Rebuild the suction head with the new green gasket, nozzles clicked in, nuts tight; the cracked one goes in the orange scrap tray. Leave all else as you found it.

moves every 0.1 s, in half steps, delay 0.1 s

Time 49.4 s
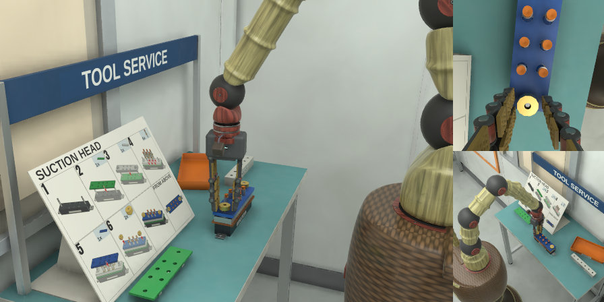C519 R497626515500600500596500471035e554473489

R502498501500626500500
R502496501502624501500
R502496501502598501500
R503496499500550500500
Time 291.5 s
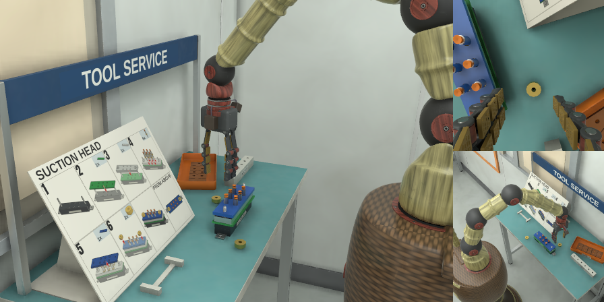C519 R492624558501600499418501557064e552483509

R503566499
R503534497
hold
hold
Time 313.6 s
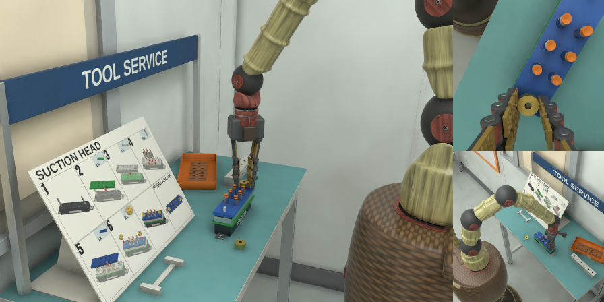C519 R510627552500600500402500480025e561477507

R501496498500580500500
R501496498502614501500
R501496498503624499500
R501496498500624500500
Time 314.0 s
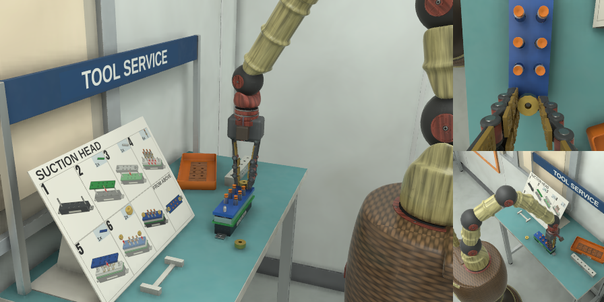C519 R510627552500600500407500538025e561477507

R501496498500624500500
R501496498500624500500
R501496498500624500500
R503496499500624500500
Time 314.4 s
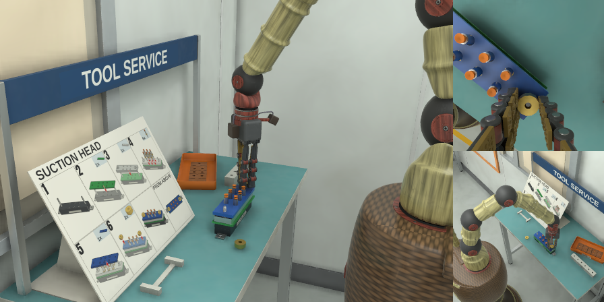C519 R510627552500600500471500596025e561477506

R503496499500626500500
R503496499500626500500
R503496499500624500500
R503496499500624500500
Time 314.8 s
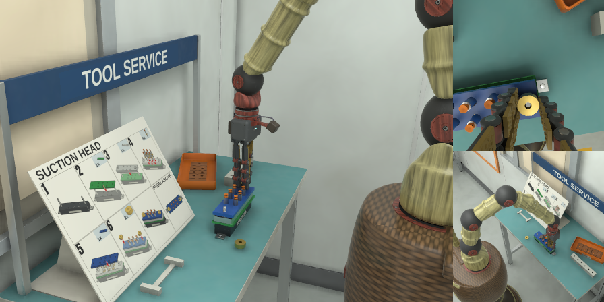C519 R511627552500600500557500582025e561477507

R503496499500624500500
R503496499501626498500
R503496499501626498500
R503496499501624498500
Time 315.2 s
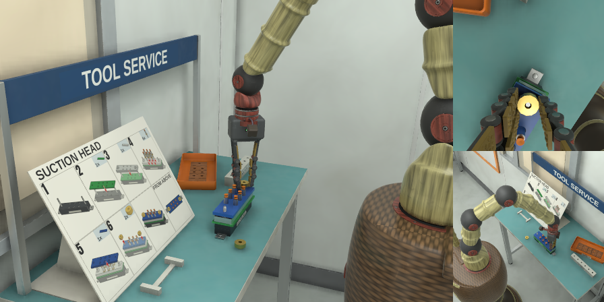C519 R511627551500600500600500507025e561477507

R503496499502624501500
R503496499503624499500
R503496499501626498500
R503496499500626500500
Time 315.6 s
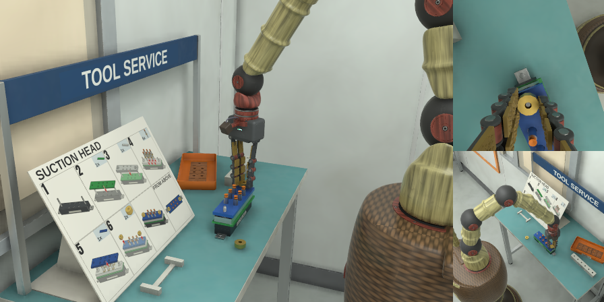C519 R510627551500600500569500427025e561477507

R503496499500624500500
R503496499501624498500
R503496499501624498500
R503496499501594498500
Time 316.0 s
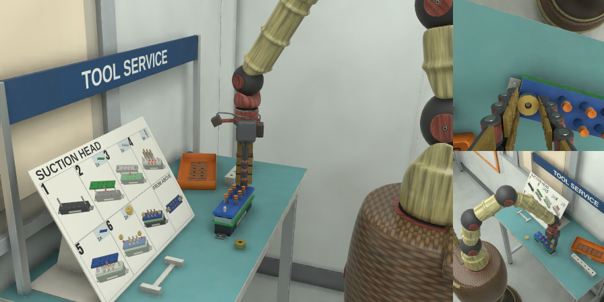C519 R510627552500600500486500401025e561477507

R503496497500546500500
hold
hold
R503496497500500500510
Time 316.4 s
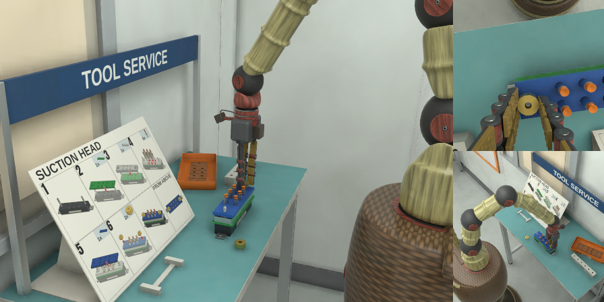C519 R510627552500600500456500410025e561477507

hold
hold
R503496497501498498500
hold
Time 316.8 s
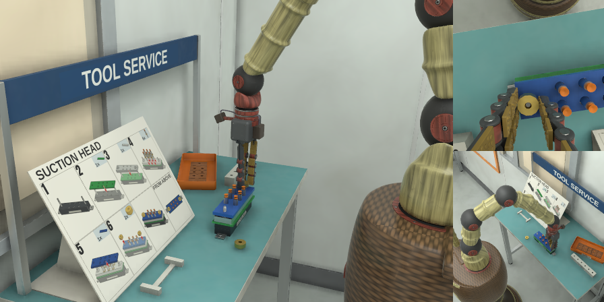C519 R510627551500600500455500411029e561477507

hold
R500498500500488500500
R500498500499444502500
R501498498499402502500
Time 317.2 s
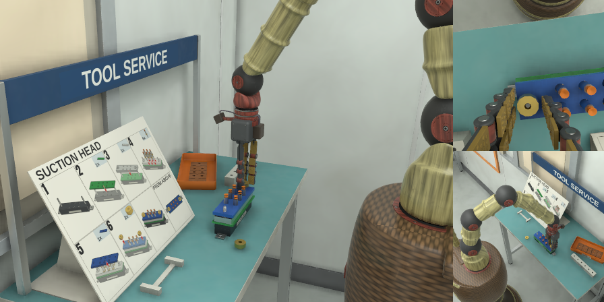C519 R510627551500600500462500407035e561477506

R503496499500380500500
R503496499500376500500
R503496499500376500500
R503498499500376500500
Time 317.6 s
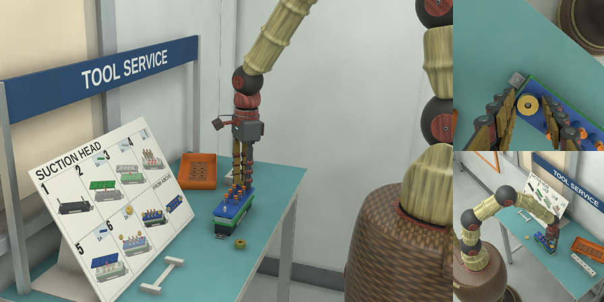C519 R510627551500600500544500410035e561477506

R503498499498376499500
R502498501497376501500
R502496501499376502500
R502496501499374502500
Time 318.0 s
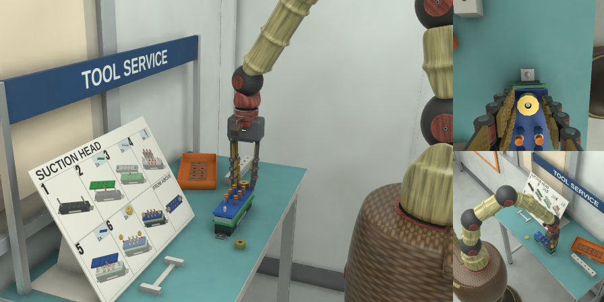C519 R510627552500600500598500478035e561477507

R503496499500374500500
R502498501500376500500
R502498501500376500500
R502496501500376500500
